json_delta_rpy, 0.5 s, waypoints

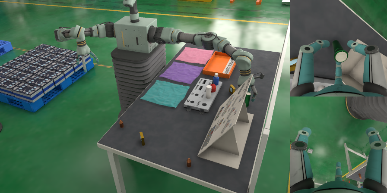R 407 -195 166, 0 0 -100, 0 100 0, 142, tips 0 -82 147, 71 41 147, -71 41 147. L 284 863 60, 10 22 -97, 50 83 24, 55, tips 0 35 147, 30 -18 147, -31 -18 146. Base. Camera 1607 954 990, -70 -41 -58, -45 89 -9

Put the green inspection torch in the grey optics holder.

{"right": {"rotation": {"roll": 0.1, "pitch": -0.1, "yaw": 0.0}}, "left": {"position": {"x": 0.0, "y": 0.0, "z": 0.1}, "grip": 0.26, "thumb": {"thumb_x": 0.0, "thumb_y": -11.3, "thumb_z": 0.0}, "index": {"index_x": -7.8, "index_y": 4.3, "index_z": 0.0}, "middle": {"middle_x": 7.3, "middle_y": 3.7, "middle_z": 0.0}}, "base": {"forward": -0.1, "left": 0.0, "turn_left": 0.0}}
